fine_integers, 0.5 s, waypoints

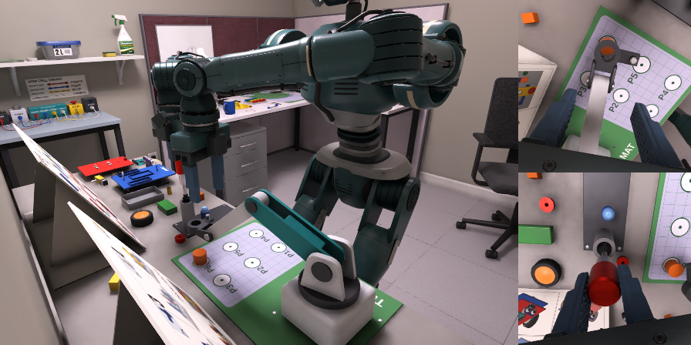R 475 -153 174, 0 1 -100, -27 96 1, 28. L 515 26 187, 1 0 -100, -96 -27 -1, 56. Base. Camera 803 519 452, -60 -70 -38, -75 66 -3
47470,-15279,17438,4292,-31096,-154,2758,51454,2560,18701,-24987,18941,-88,5643,0,0,0

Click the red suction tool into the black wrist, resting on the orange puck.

49066,-11876,21734,4206,-31057,-116,1618,46299,8583,23788,-22991,21263,-93,5643,-2,7,0
